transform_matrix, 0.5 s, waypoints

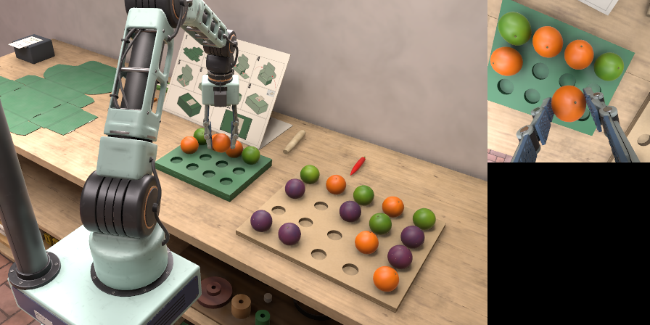R 543 175 113, -1 0 -100, 59 -81 -1, 51. Base. Camera -401 -537 842, 69 46 -56, 56 -83 0
matrix: 0.811 0.585 -0.011 0.543 0.585 -0.811 0.002 0.175 -0.008 -0.008 -1.000 0.113; gripper: 0.051
base: 0.000 0.000 0.000

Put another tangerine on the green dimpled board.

matrix: 0.716 0.699 -0.003 0.554 0.699 -0.716 0.005 0.244 0.002 -0.006 -1.000 0.101; gripper: 0.048
